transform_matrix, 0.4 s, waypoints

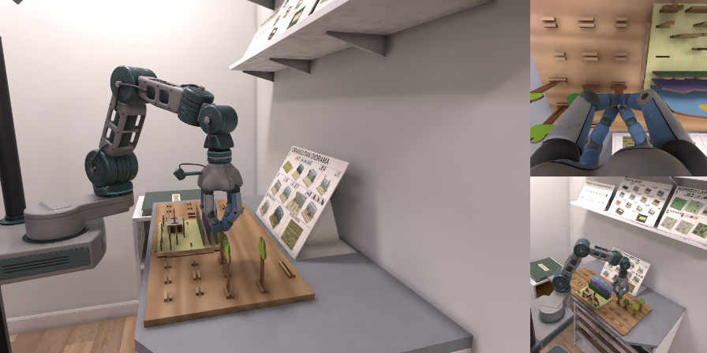R 448 -260 119, 0 0 -100, 81 58 0, 5, tips 0 -10 157, 11 0 157, 0 13 156, -14 0 156. Base. Camera 200 -1030 410, 42 88 -20, 90 -43 1
matrix: -0.584 0.812 -0.001 0.448 0.812 0.584 0.000 -0.260 0.001 -0.001 -1.000 0.119; gripper: 0.005; thumb: 0.000 -0.010 0.157; index: 0.011 0.000 0.157; middle: 0.000 0.013 0.156; ring: -0.014 0.000 0.156
base: 0.000 0.000 0.000

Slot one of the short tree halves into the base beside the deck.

matrix: -0.584 0.812 -0.001 0.431 0.812 0.584 0.001 -0.225 0.001 0.000 -1.000 0.175; gripper: 0.000; thumb: 0.000 0.006 0.147; index: -0.010 0.000 0.142; middle: 0.000 -0.008 0.143; ring: 0.008 0.000 0.143
